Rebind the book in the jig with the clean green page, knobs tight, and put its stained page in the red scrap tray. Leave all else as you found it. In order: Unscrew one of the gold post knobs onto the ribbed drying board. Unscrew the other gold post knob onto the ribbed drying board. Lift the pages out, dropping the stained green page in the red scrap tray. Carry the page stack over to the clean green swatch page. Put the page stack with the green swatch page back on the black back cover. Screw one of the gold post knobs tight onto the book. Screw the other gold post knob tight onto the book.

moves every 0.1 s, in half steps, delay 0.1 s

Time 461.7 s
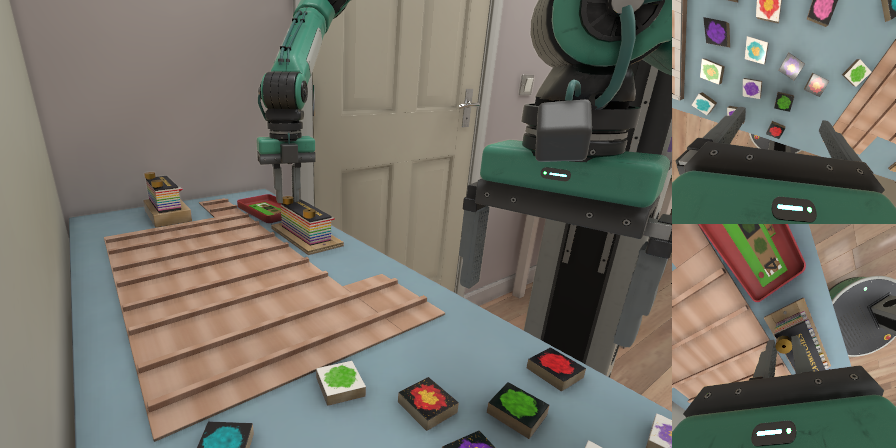C520 R476560447500600499600500508023e495451520 L542545319500600500428500570110e633492297

R502500501500616500500e527534509
R502500501499616502500
R502498501499614502500
R502498501500616500500
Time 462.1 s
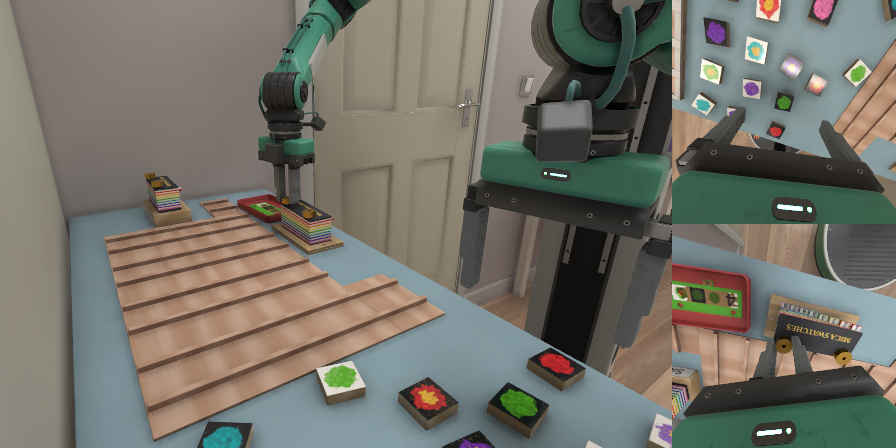C520 R476561446500600500570500428023e501458523 L542545319500600500428500570110e633493297

R502500501500616500500
R502500501499616502500
R502498501499616502500
R502500501499614502500
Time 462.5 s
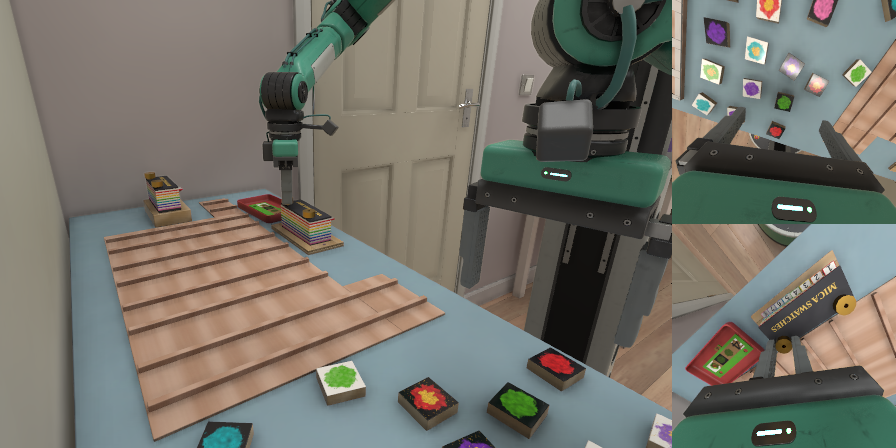C520 R475561446500600500490500401023e510468524 L542545319500600500428500570110e633493297

R502500501500616500500
R502500501500616500500
R502500501499614502500
R504500502499608502500
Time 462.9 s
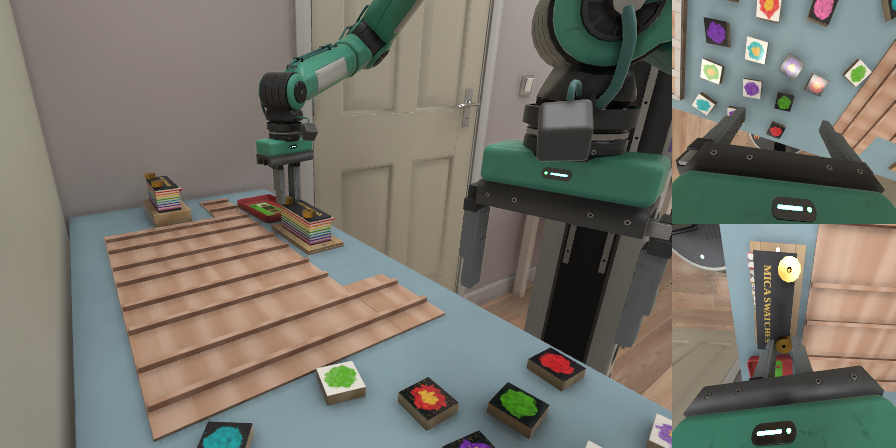C520 R475561446500600500417500444023e525482522 L542545319500600500428500570110e633493297

R504500502499566502500
R502500501502522501500
R502500501
hold
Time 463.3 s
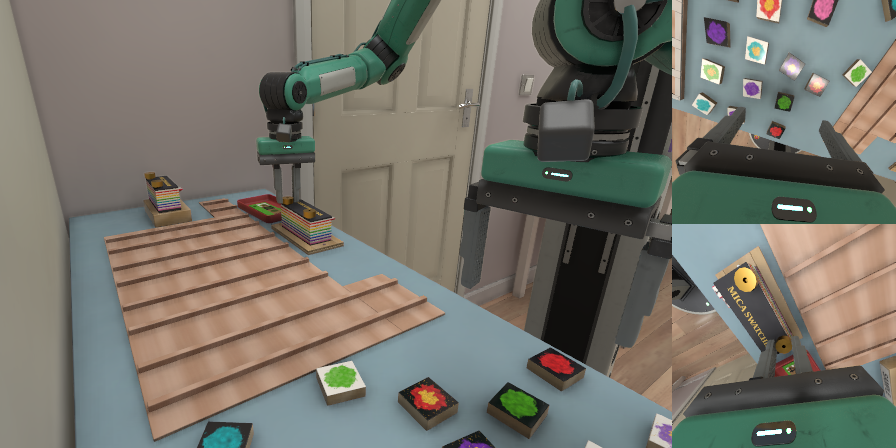C520 R475561446500600501404501471023e530487519 L542545319500600500428500570110e633493297

R502498501500500500500
hold
hold
hold
R502498501501448503511
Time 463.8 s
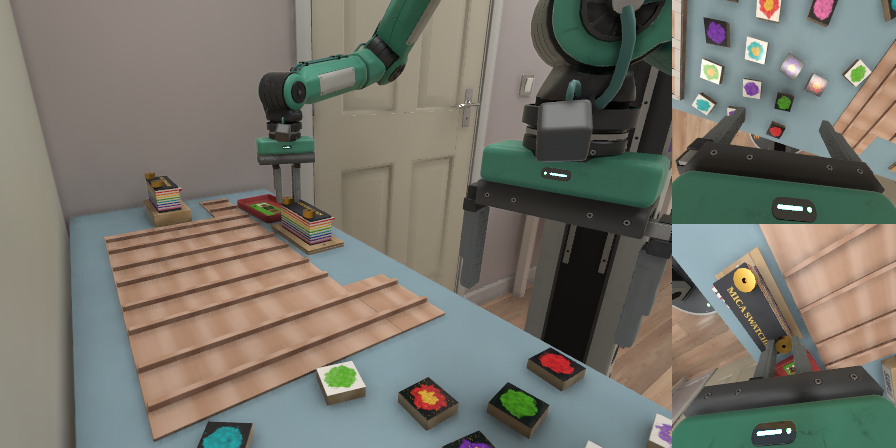C520 R475561446501600500404501472023e530488519 L542545319500600500428500570110e633493297

R502500501501400503500
R502498501500384500500
R503498499501382498500
R503496499500382500500
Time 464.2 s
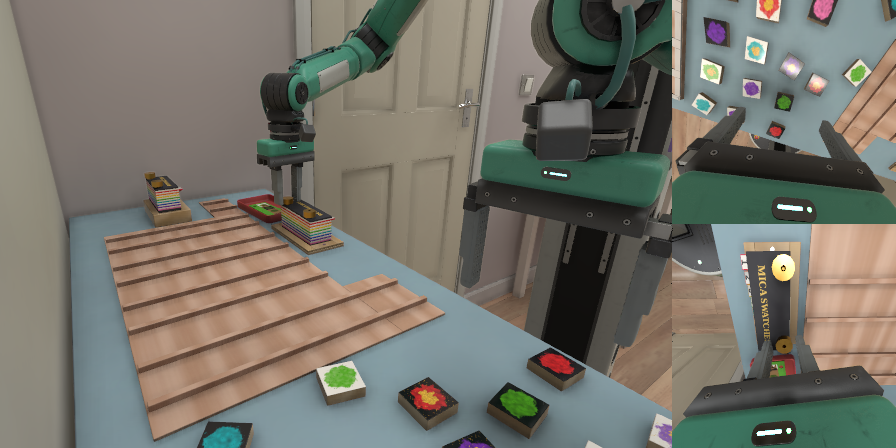C520 R475561447500600500444500417034e518475524 L542545320500600500428500570110e633493297

R503496499500384500500
R503496499500386500500
R502496501500386500500
R502498501503384499500
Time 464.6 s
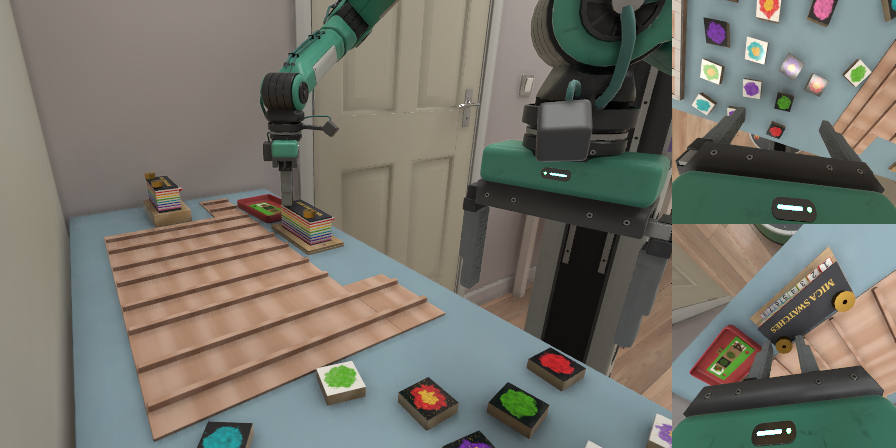C520 R475561447499600500528500404034e505462524 L542545319500600500428500570110e633493297

R503498499503384499500
R503496499500386500500
R502496501500384500500
R504496502500386500500
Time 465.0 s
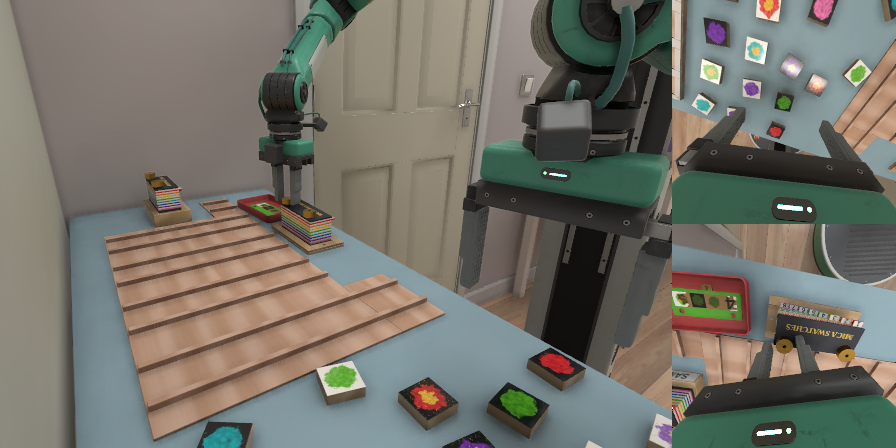C520 R475561447500600500591500459034e497454521 L542545319500600500428500570110e633493297

R504498502500384500500
R503498499500384500500
R503496499502384501500
R504496500502386501500
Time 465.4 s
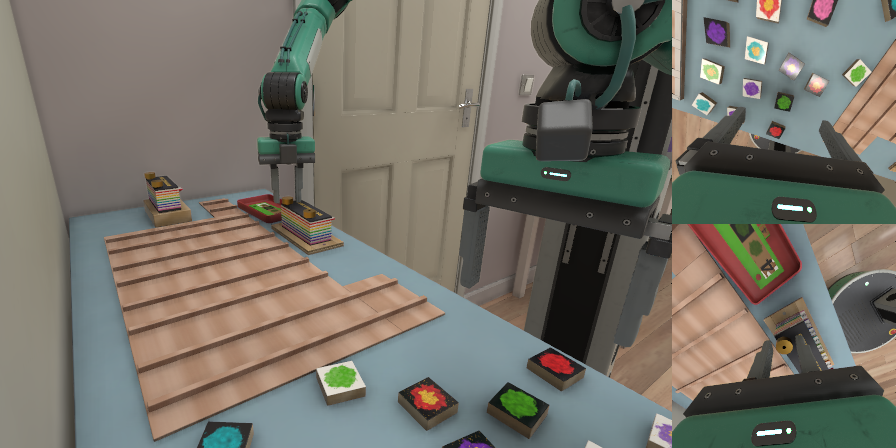C520 R475561447500600499590500544034e493450519 L542545319500600500428500570110e633493297

R502498501500386500500
R502498501500384500500
R504498502502384501500
R504498502502384501500
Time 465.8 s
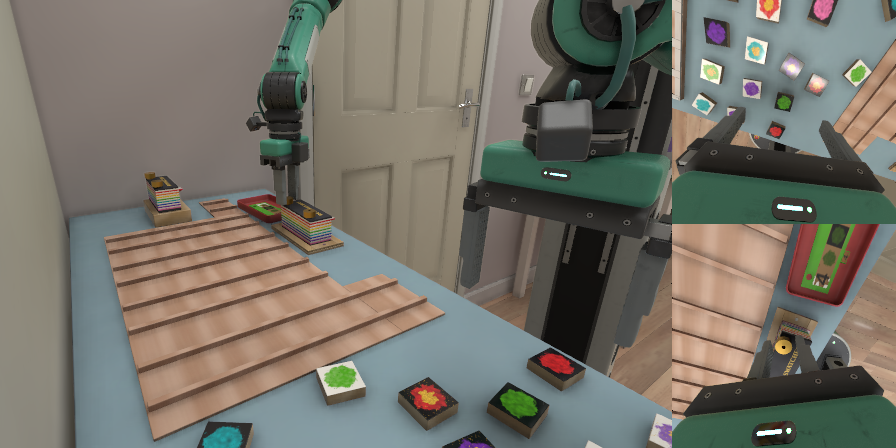C520 R476561447501600500524500597034e491447518 L542545319500600500428500570110e633493297

R502496501500386500500
R502496501500384500500
R504498500502392501500
R504498500502432501500
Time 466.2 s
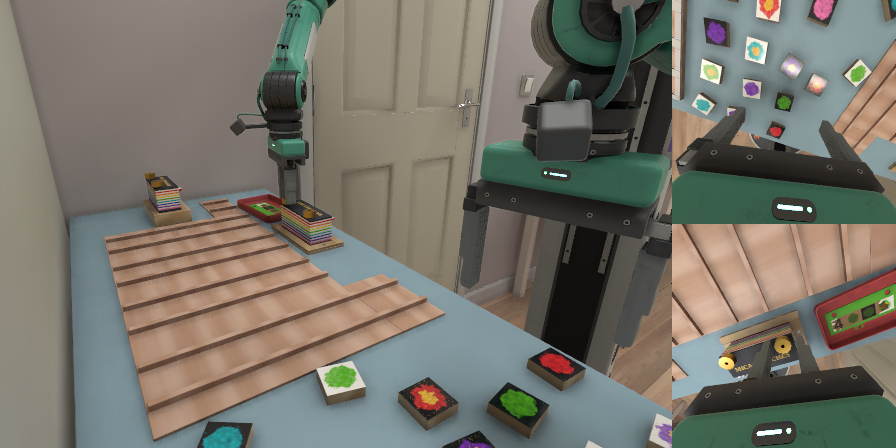C520 R476560447500600500442500581034e489445517 L542545319500600500428500570110e633493297

R503498499500476500500
hold
R502498501
R502498501500508500486
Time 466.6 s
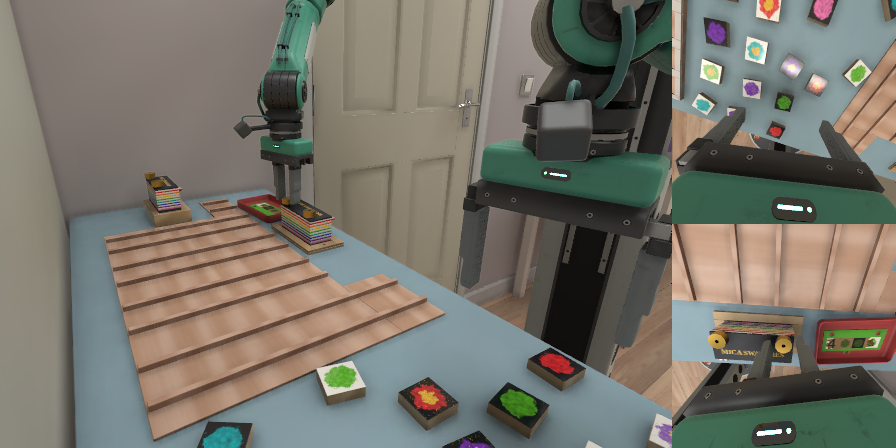C520 R476561447500600500427500568034e489445517 L542545319500600500428500570110e633493297

R502498501500548500500
R502498501500592500500
R502498501500612500500
R502498501499616502500e512514507
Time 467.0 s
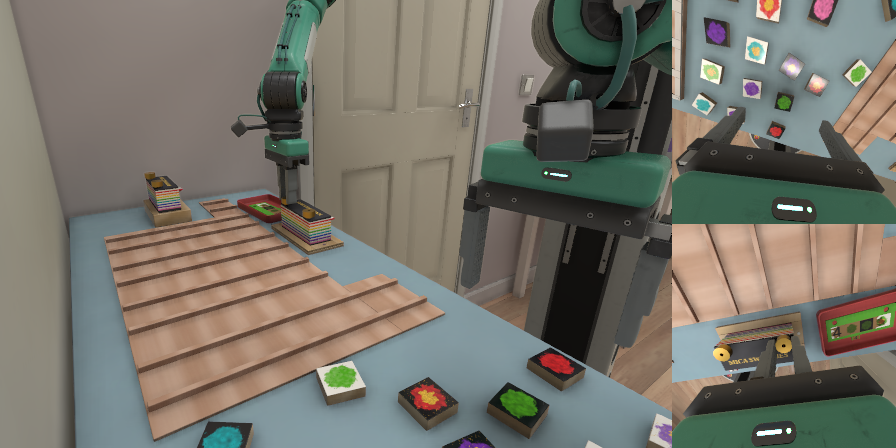C520 R476561447501600500465500594022e490446517 L542545319500600500428500570110e633493297

R502498501499614502500
R500498500499616502500
R500498500500616500500
R502498501500616500500
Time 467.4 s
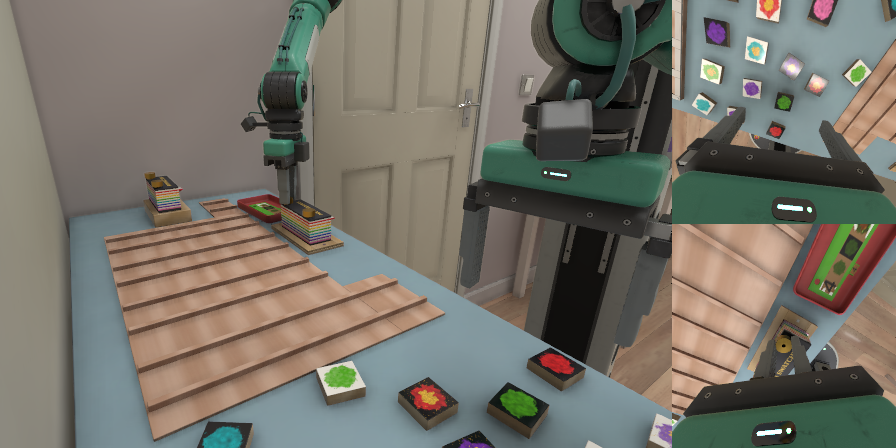C520 R476561447501600500550500587022e492449519 L542545319500600500428500570110e633493297

R502498501499614502500
R502498501499616502500
R502498501499616502500
R502500501500616500500
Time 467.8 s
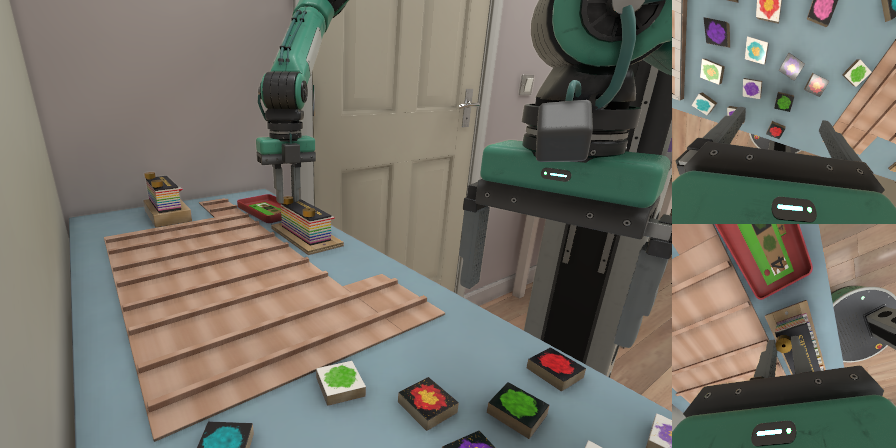C520 R476560447500600500598500518022e495451520 L542545319500600500428500570110e633493297

R502500501500614500500e524530510
R501500503499614502500
R501500503499616502500
R501500503499616502500
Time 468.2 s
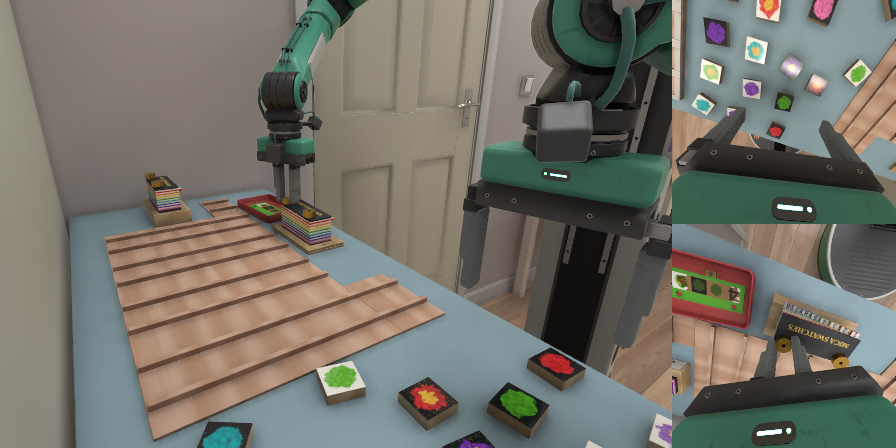C520 R475560446500600500577500436022e500457522 L542545319500600500428500570110e633493297

R502500501499616502500
R502500501499614502500
R502500501500614500500
R502500501500616500500
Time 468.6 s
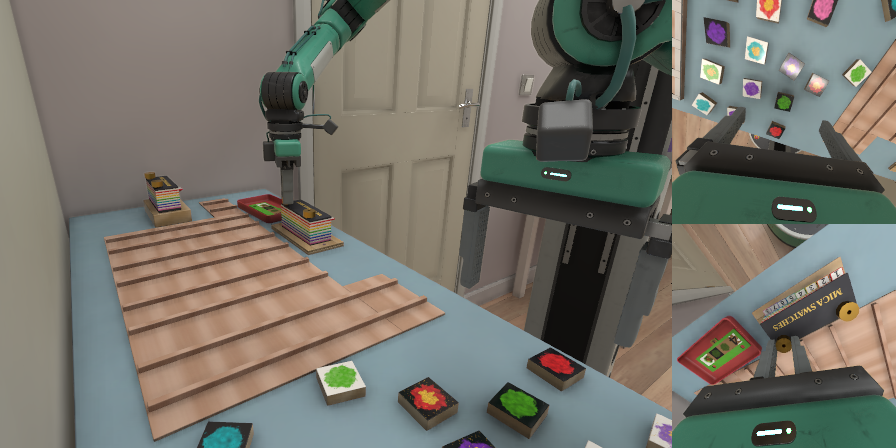C520 R475561446500600500501500400022e509467524 L542545319500600500428500570110e633493297

R504500502499616502500
R504500502499616502500
R504500502499616502500
R502500501499608502500
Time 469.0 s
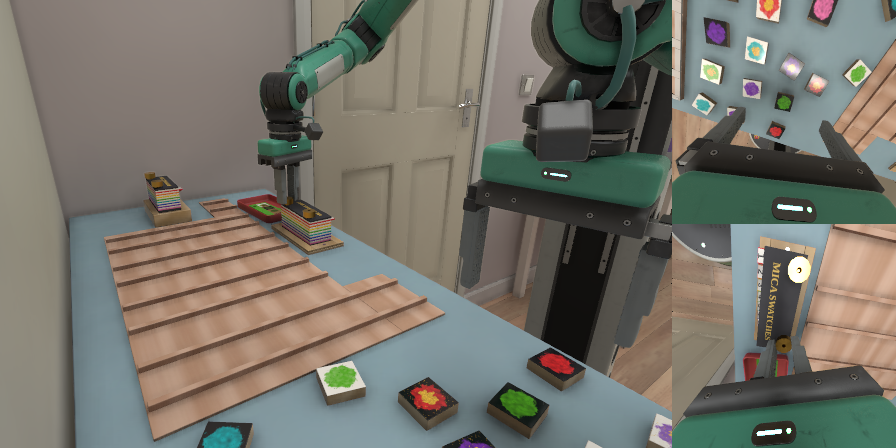C520 R475561447500600500424500435022e524481522 L542545319500600500428500570110e633493297

R502500501500566500500
R503500499500524500500
hold
hold
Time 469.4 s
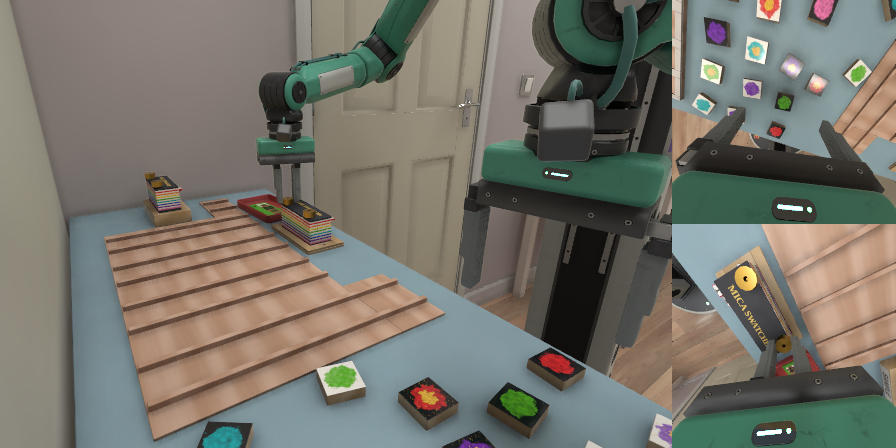C520 R475561447500600501404501471022e529486520 L542545319500600500428500570110e633493297

R503500499500450500512
R503500499500402500500
R500498500499386502500e430430519
R501496498500384500500
